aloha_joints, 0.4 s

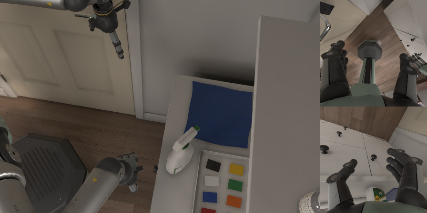R joints 11 111 -18 130 -57 10 61, 401 -415 825, 22 13 -97, 34 92 20, 72, tips 0 -50 145, 23 40 146, 0 40 146, -23 40 146. L joints 148 -14 -143 67 -42 77 -92, 564 -44 1082, 0 0 -100, 0 -100 0, 126, tips 0 76 145, 23 -74 147, 0 -74 147, -23 -74 147. Torso joints 568. Camera 280 -706 2060, 26 33 -91, 82 -58 3
[2.588, -0.247, -2.492, 1.162, -0.727, 1.338, -1.612, 1.00, 0.000, 0.076, 0.145, 0.023, -0.074, 0.147, 0.000, -0.074, 0.147, -0.023, -0.074, 0.147, 0.198, 1.937, -0.307, 2.270, -1.000, 0.176, 1.064, 0.57, 0.000, -0.050, 0.145, 0.023, 0.040, 0.146, 0.000, 0.040, 0.146, -0.023, 0.040, 0.146, 0.568]

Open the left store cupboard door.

[2.589, -0.245, -2.491, 1.164, -0.728, 1.337, -1.611, 1.00, 0.000, 0.076, 0.145, 0.023, -0.074, 0.147, 0.000, -0.074, 0.147, -0.023, -0.074, 0.147, 0.156, 1.778, -0.526, 2.260, -0.700, -0.152, 1.119, 0.43, 0.000, -0.038, 0.145, 0.023, 0.032, 0.146, 0.000, 0.032, 0.146, -0.023, 0.032, 0.146, 0.568]
